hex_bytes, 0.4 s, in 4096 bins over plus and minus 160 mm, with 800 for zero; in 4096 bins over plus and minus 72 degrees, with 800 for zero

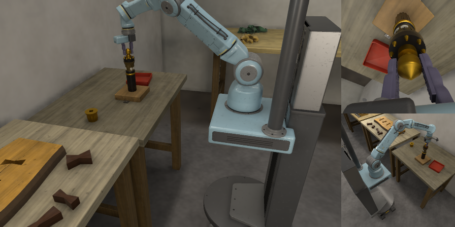R -220 388 1348, 0 100 -1, -82 0 -57, 29. Base. Camera 1419, -1 49 87, 100 3 0

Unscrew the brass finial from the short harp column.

7F67FE8017FE80379FFFF800800800
